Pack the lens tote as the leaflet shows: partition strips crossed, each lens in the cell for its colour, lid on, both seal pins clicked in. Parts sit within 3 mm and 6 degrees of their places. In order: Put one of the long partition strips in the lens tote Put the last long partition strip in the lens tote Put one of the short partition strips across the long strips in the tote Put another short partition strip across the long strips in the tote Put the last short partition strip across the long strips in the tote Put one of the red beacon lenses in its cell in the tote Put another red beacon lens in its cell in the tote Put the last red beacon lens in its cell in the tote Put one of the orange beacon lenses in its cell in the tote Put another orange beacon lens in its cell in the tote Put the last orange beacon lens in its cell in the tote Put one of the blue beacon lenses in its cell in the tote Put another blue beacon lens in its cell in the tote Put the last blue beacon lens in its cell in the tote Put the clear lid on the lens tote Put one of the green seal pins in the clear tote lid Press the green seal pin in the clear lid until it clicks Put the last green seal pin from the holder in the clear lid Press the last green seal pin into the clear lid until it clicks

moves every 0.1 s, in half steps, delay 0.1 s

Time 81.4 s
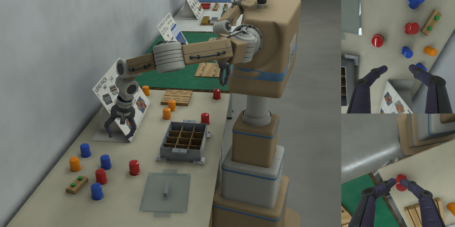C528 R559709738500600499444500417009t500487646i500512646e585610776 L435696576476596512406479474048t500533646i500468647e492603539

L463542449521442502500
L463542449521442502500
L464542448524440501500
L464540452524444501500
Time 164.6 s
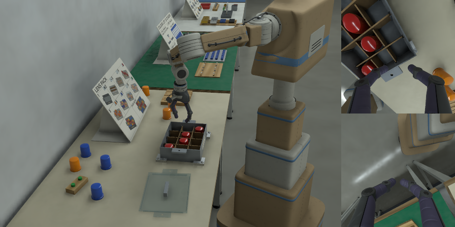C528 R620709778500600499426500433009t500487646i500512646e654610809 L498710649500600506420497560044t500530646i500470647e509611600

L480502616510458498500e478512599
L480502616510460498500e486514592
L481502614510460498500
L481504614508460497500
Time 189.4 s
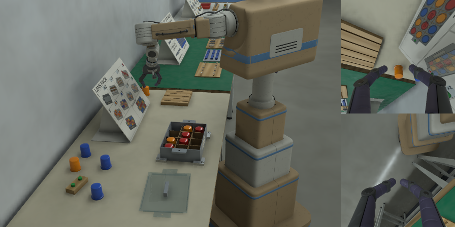C528 R636709776500600500406500467009t500487646i500512646e679610791 L459705735487593534405498470048t500532646i500468647e465615664

L475504604506498501500
L462508591
L456516576504498500500
L467526546504500500500
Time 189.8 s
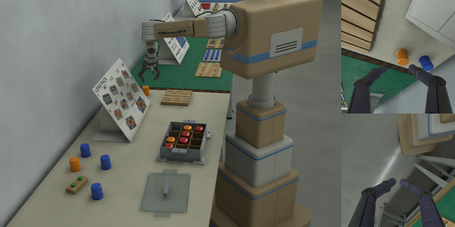C528 R636709776500600500406500467009t500487646i500512646e679610791 L453707756488592537405500469048t500532646i500468647e473619682

L482534522504500502500
L492530503
L496518498
hold
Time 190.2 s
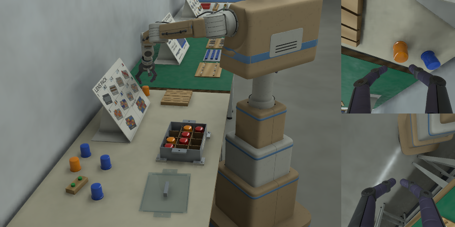C528 R636709776500600500406500467009t500487646i500512646e679610791 L450713761488592538405500469048t500532646i500468647e477623688

hold
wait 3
L500498496
hold
hold
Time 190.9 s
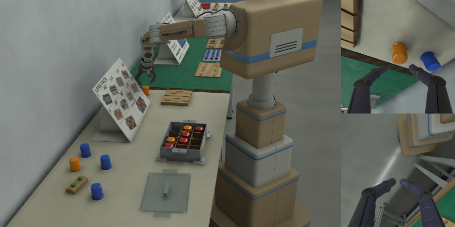C528 R636709776500600500406500467009t500487646i500512646e679610791 L449714761487591538405500469048t500532646i500468647e477624687

hold
L499510488500498500500
L499522481
L499526484
L500520491
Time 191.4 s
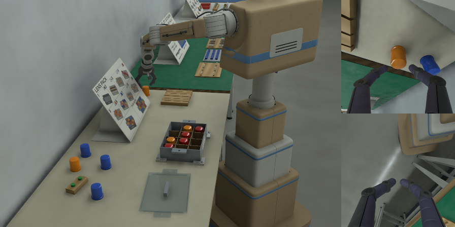C528 R636709776500600500406500467009t500487646i500512646e679610791 L449718758487592538405500468048t500532646i500468647e477626687

hold
hold
L504496497
hold
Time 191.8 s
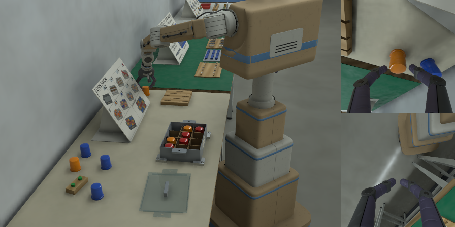C528 R636709776500600500406500467009t500487646i500512646e679610791 L449719758487591538405500468048t500532646i500468647e477627687

Lt500495500i500505500
hold
Lt500495500i500505500
Lt500495500i500505500
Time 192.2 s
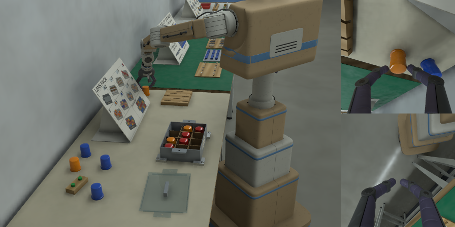C528 R636709776500600500406500467009t500487646i500512646e679610791 L449720758487591538405500468038t500527646i500473647e477627687

Lt500495500i500505500
Lt500499500i500502500
Li500503499
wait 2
Lt500498499i500502499
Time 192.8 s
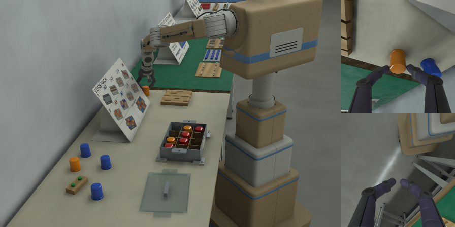C528 R636709776500600500406500467009t500487646i500512646e679610791 L449719758487591538405500468038t500528646i500473647e477627687

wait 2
L502496496
L502484496
L501472498
L501460498
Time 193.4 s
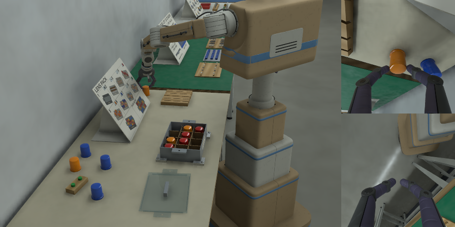C528 R636709776500600499406500467009t500487646i500512646e679610791 L449718758487591538405500468038t500527646i500473646e476625686

L500458496
L502468496
L502482496
hold
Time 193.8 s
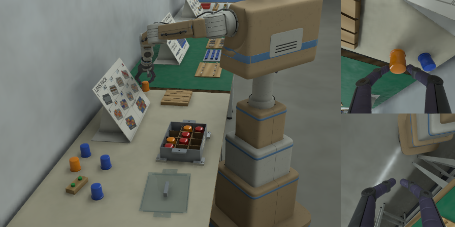C528 R636709776500600500406500467009t500487646i500512646e679610791 L449712758487591538405500468038t500527646i500473646e474622684

hold
hold
L502496496
L504496493
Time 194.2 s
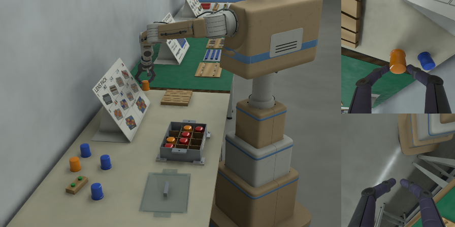C528 R636709776500600500406500467009t500487646i500512646e679610791 L449711758487591538405500468038t500527646i500473646e474622684

L518490473e485486477
L535482450
L549474424
L560472410
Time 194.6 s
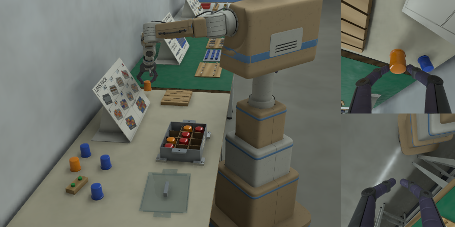C528 R636709776500600499406500467009t500487646i500512646e679610791 L455708750486591538405500468038t500527646i500473646e469618674

L565470401
L565470405
L558474415
L549478428
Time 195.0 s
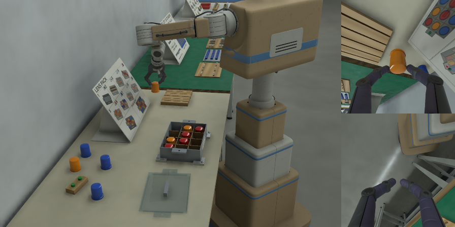C528 R636709776500600500406500467009t500487646i500512646e679610791 L467703731486591539405500468038t500527646i500473646e464615656

L538482443e496488460
L528486458e498488474
L518490473
L509494487
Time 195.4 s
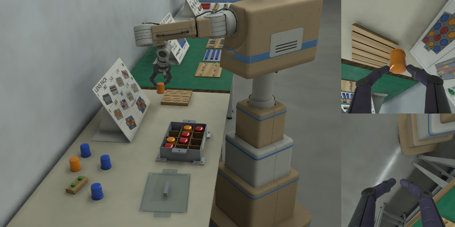C528 R636709776500600500406500467009t500487646i500512646e679610791 L473700722487591539405500468038t500527646i500473646e464613649

L505496494
hold
hold
L501498498
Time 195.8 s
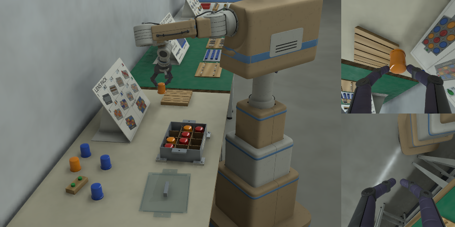C528 R636709776500600500406500467009t500487646i500512646e679610791 L474700722487591538405500468038t500527646i500473646e464613648

hold
B497503499
B492508499
B485514499
B478520500
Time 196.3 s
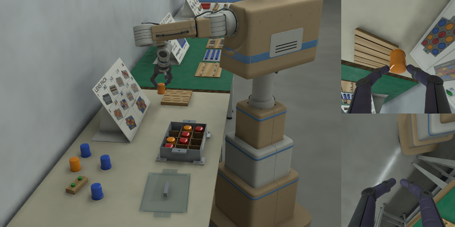C528 R635709772500600499406499467009t500487646i500512646e678610787 L473700718487592538405500468038t500527646i500473646e463613644

B472526500
B468530500
B463534499
B458538499
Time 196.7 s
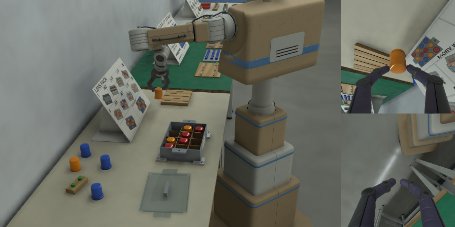C528 R632709755500600499406500467009t500487646i500512646e675610770 L469700701487592538405500468038t500527646i500473646e459613627

B455542499
B452544499
B450546499
B451545500
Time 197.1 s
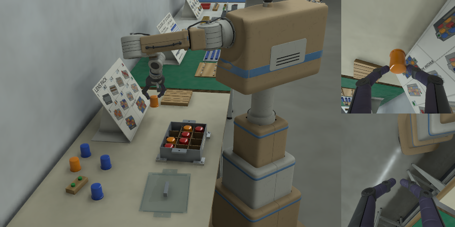C528 R627709728500600500406500467009t500487646i500512646e670610744 L464700675487591538405500468038t500527646i500473646e454613602

B451545500
B452544499
B454542499
B457539499
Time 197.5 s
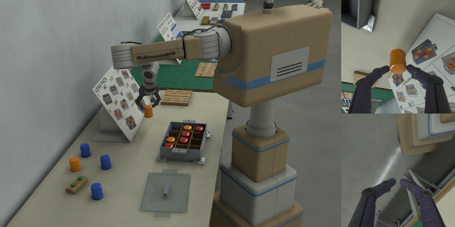C528 R621709703500600500405500467009t500487646i500512646e664610718 L459700650487591538405500469038t500527646i500473646e448613576

B461537499
B466532499
B470528500
B477521500
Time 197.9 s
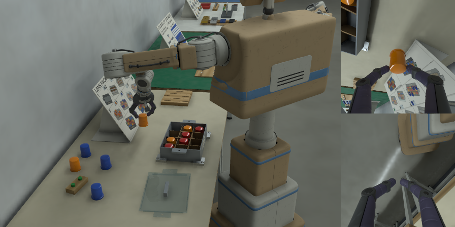C528 R617709683500600500405500468009t500487646i500512646e660610698 L455700630488591539405500469038t500527646i500473646e444613557

B483516500
B489510500
hold
hold
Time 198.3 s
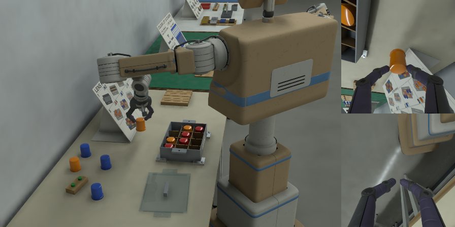C528 R616709676500600500405500468009t500487646i500512646e659610691 L453700623487591538405500469038t500527646i500473646e443613551

hold
hold
hold
L525496495496516500500
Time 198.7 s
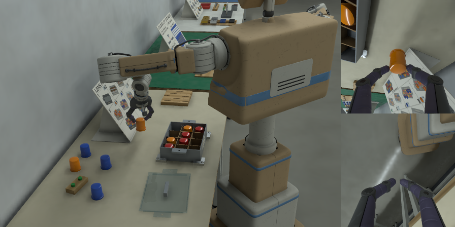C528 R616709677500600500405500468009t500487646i500512646e659610692 L453700624487591538405500469038t500527646i500473646e443613551

L552494495494534499500
L577494495491550500500
L594492493490562497500
L603492493491568495500
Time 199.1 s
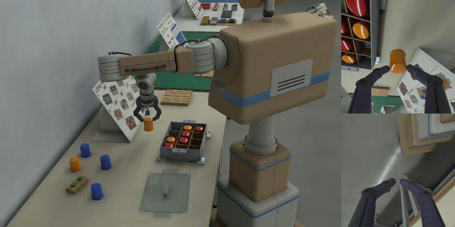C528 R616709677500600500405500468009t500487646i500512646e659610692 L468700623500594535400500500038t500527646i500473646e443613554

L604492491494570495500
L601494492498570495500
L604494491501570494500e506502544
L601494492505568491500e507502542
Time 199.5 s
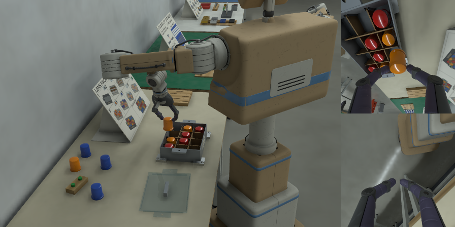C528 R616709677500600500405500468009t500487646i500512646e659610692 L489699621519594528412503548038t500527646i500473646e444614562

L599494491507566490500
L593496490508562488500
L583496491510554489500
L566502494510544489500
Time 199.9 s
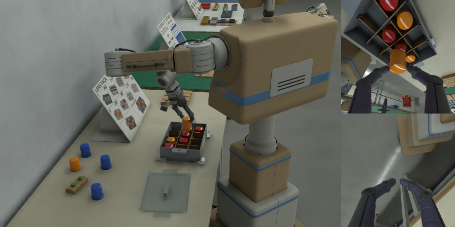C528 R616709677500600500405500468009t500487646i500512646e659610692 L508698620536591521441504581038t500527646i500473646e446616570

L552508495509532491500
L530512495506518497500
L515514497504510497500
L504510497
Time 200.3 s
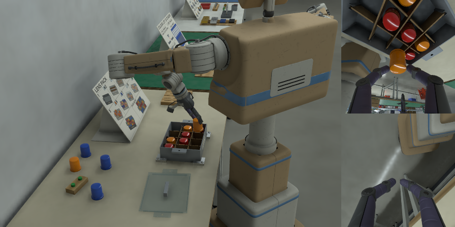C528 R616709677500600499405500468009t500487646i500512646e659610692 L516701619543588519456502590038t500527646i500473646e447620573

hold
hold
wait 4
L499498497
hold
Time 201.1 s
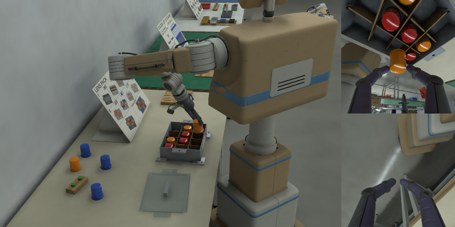C528 R616709677500600499405500468009t500487646i500512646e659610692 L516702619543588519456502590038t500527646i500473646e447620572

hold
hold
L497524496
L496550495499500502500
L497566494
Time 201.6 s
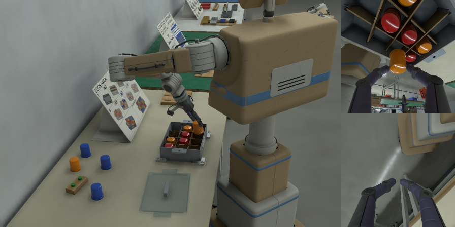C528 R616709677500600500405500468009t500487646i500512646e659610692 L515707619543588519456503590038t500527646i500473646e448623572

L500562496
L504546497
L504530497
L501514498
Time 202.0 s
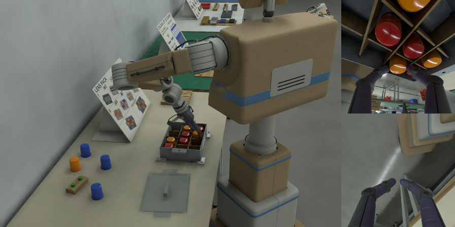C528 R616709677500600500405500468009t500487646i500512646e659610692 L516717618543589518456503590038t500527646i500473646e450630572

hold
hold
Li500502500
Li500501500
L501500498t500501500i500499500
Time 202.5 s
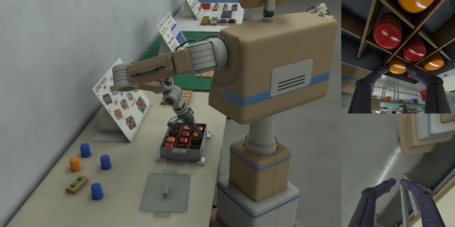C528 R616709677500600499405500468009t500487646i500512646e659610692 L516718619542589519456502590037t500526645i500472646e450630572

Lt500503500i500498500
Li500498500
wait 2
Lt500503501i500497500
L499494497t500504501e499492506
L495470497i500496500
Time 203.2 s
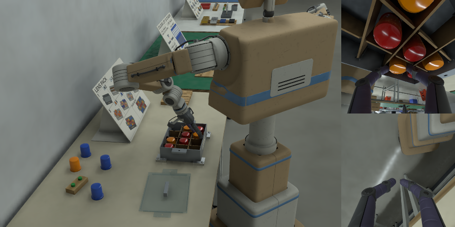C528 R616709677500600499405500468009t500487646i500512646e659610692 L516718619542589519456502590038t500527645i500472646e450630572

L485446494501500503500t500504501
L458438485497502510500t500501500i500500501
L428448474494502515500
L402470467493502519500i500501500
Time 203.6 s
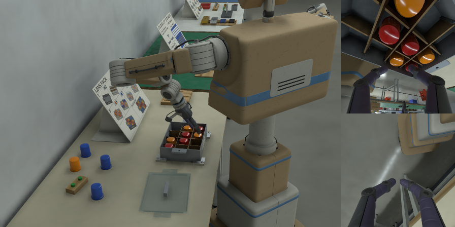C528 R616709677500600499405500468009t500487646i500512646e659610692 L510708617539591518456501590045t500531646i500469646e446620568

L394492465492504520500
L386502463491504522500
L388504464491504522500e491470466
L391506463492504523500
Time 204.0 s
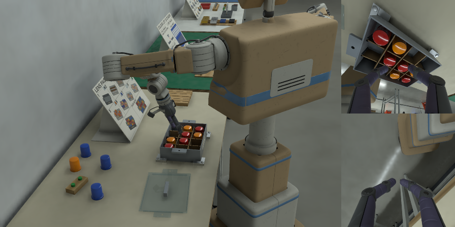C528 R616709677500600499405500468009t500487646i500512646e659610692 L487707610526596513458500591044t500530646i500470646e443614559

L389506462492504523500
L389506462491502522500
L390504465491502522500
L388504464490504524500
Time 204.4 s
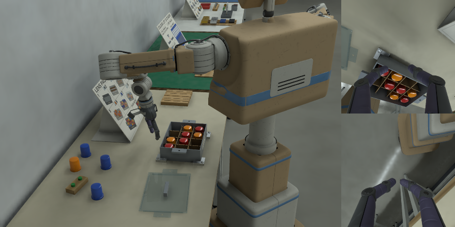C528 R616709677500600500405500468009t500487646i500512646e659610692 L464708603512599507460499592044t500530646i500470646e443612553

L390504465492504525500
L391506466492502525500
L391506463492502525500e499492497
L391506463491504522500
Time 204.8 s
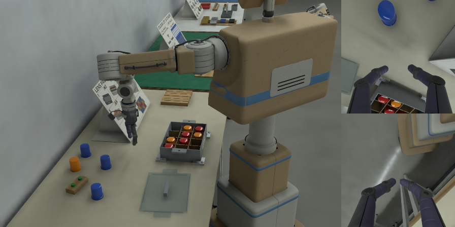C528 R616709677500600500405500468009t500487646i500512646e659610692 L440710595496600500462498593044t500530646i500470646e443610550

L391504466491504522500
L391504466491504522500
L391504466492504525500
L391506466492504525500
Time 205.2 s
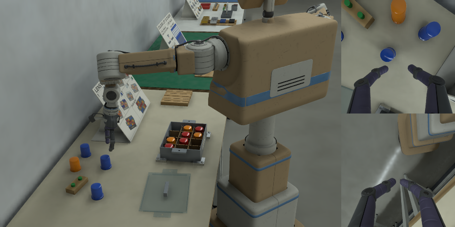C528 R616709677500600500405500468009t500487646i500512646e659610692 L417711588482598494465499594044t500530646i500470646e443611550

L395506468492502523500
L405504471492502520500
L421502475493502519500
L439500482494502515500
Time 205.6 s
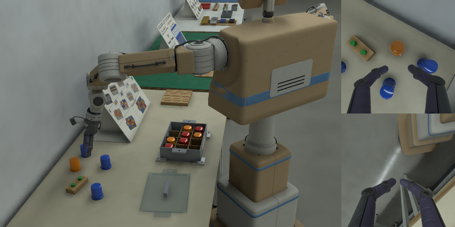C528 R616709677500600500405500468009t500487646i500512646e659610692 L396713581468594489467500594044t500530646i500470646e443614554

L457500487496502512500
L474500493498502508500
L488498496
hold
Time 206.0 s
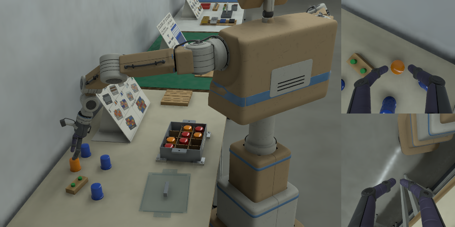C528 R616709677500600500405500468009t500487646i500512646e659610692 L387714579462592487468500595044t500530646i500470646e443615556

hold
hold
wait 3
L505496498
hold
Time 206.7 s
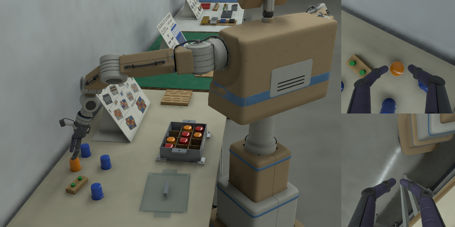C528 R616709677500600500405500468009t500487646i500512646e659610692 L387714579462591487468500595044t500530646i500470646e443615556

L503496499
hold
L503500499t500502500i500498500
L506514497
L509528496
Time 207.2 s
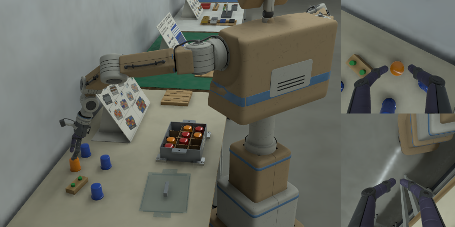C528 R616709677500600500405500468009t500487646i500512646e659610692 L387714579462591487468500595046t500531646i500469646e443616556

L508526497
L505516498
L503506499
L503500499
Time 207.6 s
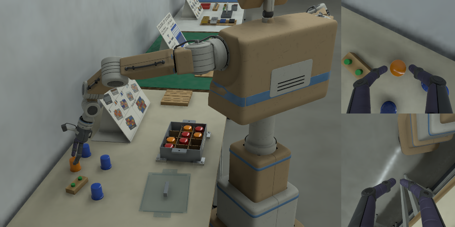C528 R616709677500600500405500468009t500487646i500512646e659610692 L388720578462591487468500595048t500532646i500468646e444619558

hold
hold
Lt500496500i500504500
hold
Lt500496500i500505500
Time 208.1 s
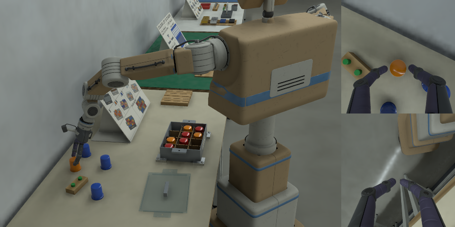C528 R616709677500600500405500468009t500487646i500512646e659610692 L388720579462591487468500595043t500530646i500470646e444619558

Lt500496500i500504500
Lt500496500i500504500
Lt500496500i500504500
Lt500499500i500502500
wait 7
L503494499
L503484499
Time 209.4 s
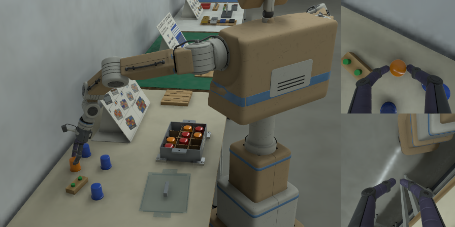C528 R616709677500600500405500468009t500487646i500512646e659610692 L388720579462591487468500595038t500527646i500473647e444619558

L501472498t500498499i500503499
L501460498
L504456497
L504468500t500498500
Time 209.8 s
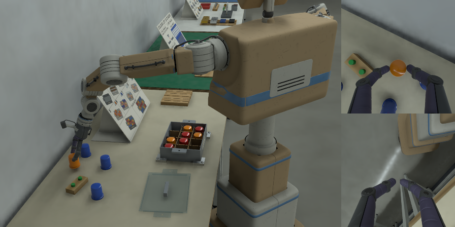C528 R616709677500600500405500468009t500487646i500512646e659610692 L388713579461591487468500595038t500527646i500473646e443615555

L503482499
hold
L503494499
hold
hold
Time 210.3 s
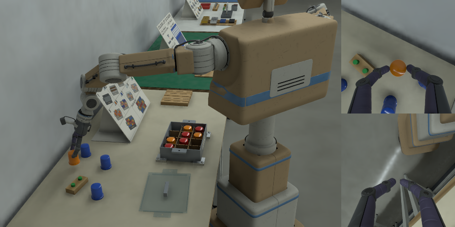C528 R616709677500600500405500468009t500487646i500512646e659610692 L388711579462591487468500595038t500527646i500473646e443614554

L516474499501492498500
L537454503504484497500
L571454510507468495500
L598470515508454493500
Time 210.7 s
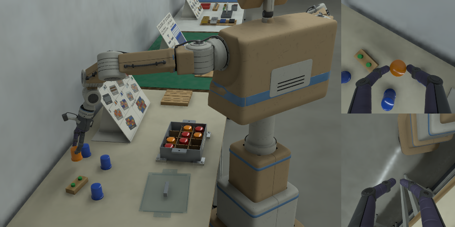C528 R616709677500600500405500468009t500487646i500512646e659610692 L395705580465592486457498590038t500527646i500473646e443610551

L613482516506446492500
L617488518505446491500
L619490519505444491500e500486538
L621490518503442490500e502474548
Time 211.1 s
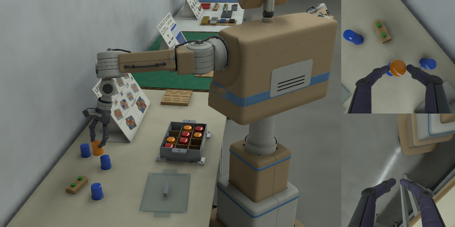C528 R616709677500600500405500468009t500487646i500512646e659610692 L418703583476595479427496568038t500527646i500473646e443609554

L621490518500442491500e504470556
Re497500501 L621490515499442493500e508478558
Re496500500 L620490517497442494500e511478562
L621490515494442495500e517480567
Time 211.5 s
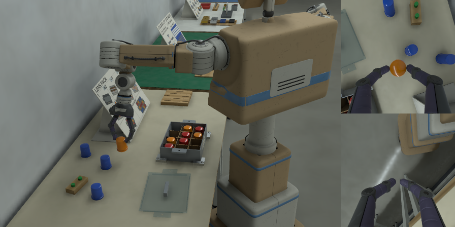C528 R616709677500600500405500468009t500487646i500512646e659610692 L443701587489596473406499534038t500527646i500473646e444604564

L621490515493442496500e518486566
L618490516492444498500e520494562
L618492516490444497500e522500561
L621492515488444498500e522506561
